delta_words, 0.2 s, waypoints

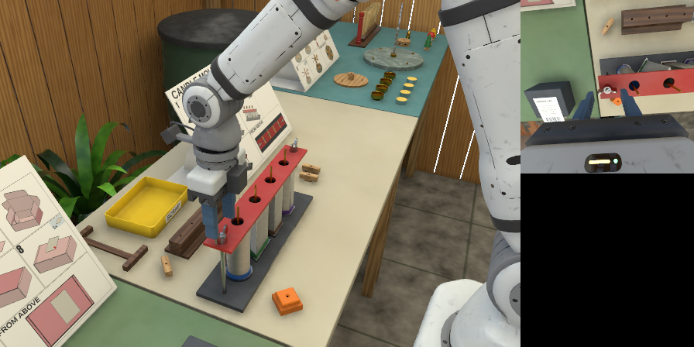R -63 499 611, 1 100 0, 41 0 91, 49. Base. Camera 686, 0 55 84, 100 -1 0

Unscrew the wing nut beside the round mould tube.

R down 19 tipaway 0 B500500500
